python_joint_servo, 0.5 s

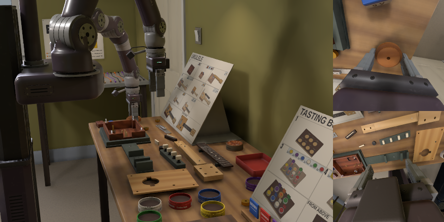R joints -38 26 22 105 0 27 38, 349 39 256, 0 0 -100, 0 -100 0, 94. L joints 52 81 8 62 0 29 -51, 357 567 25, 0 0 -100, 0 100 0, 70. Torso joints 856. Base. Camera -4 -1408 549, 25 94 -24, 96 -27 -3
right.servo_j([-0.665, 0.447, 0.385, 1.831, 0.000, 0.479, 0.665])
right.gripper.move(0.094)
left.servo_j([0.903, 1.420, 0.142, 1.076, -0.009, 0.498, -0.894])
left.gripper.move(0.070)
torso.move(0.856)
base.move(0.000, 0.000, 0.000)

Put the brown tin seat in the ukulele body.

left.servo_j([0.871, 1.015, 0.294, 1.507, 0.008, 0.326, -0.876])
left.gripper.move(0.060)
